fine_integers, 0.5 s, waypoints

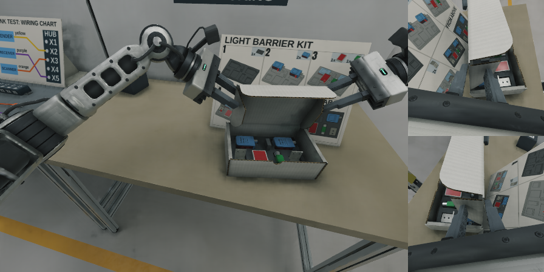R 538 -209 177, -2 82 -57, 89 28 37, 32. L 512 7 178, 17 -80 -57, -93 7 -37, 31. Base. Head 10 42. Camera 122 14 393, 73 13 -67, 17 -98 0
53846,-20941,17684,-12439,-20753,-10674,3230,51223,663,17785,15137,-19652,11618,3077,0,0,0,1742,7332

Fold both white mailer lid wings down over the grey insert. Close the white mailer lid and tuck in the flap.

49500,-21907,14786,-10697,-22954,-12417,3647,46681,470,14825,13709,-22277,13218,3568,-2,2,1,1740,7331
